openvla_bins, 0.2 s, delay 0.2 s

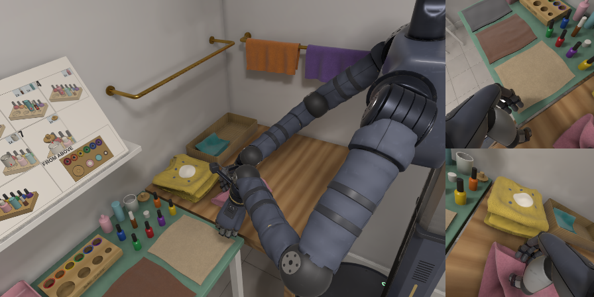R 23 164 1196, 3 87 49, -62 -37 69, 30, tips 15 24 124, 21 69 125, 4 70 126, -12 70 122, -28 72 109. L 22 224 995, 15 35 92, 56 -80 22, 40, tips 15 -19 124, 21 -74 126, 4 -74 126, -13 -75 122, -27 -77 109. Base. Camera 858, -8 -81 -58

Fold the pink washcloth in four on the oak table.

128 128 128 131 126 130 80 128 128 128 128 128 128 128 128 128 128 128 128 128 128 128 128 128 128 128 128 128 106 128 128 128 128 128 128 128 128 128 128 128 128 128 128 128 128 128 128
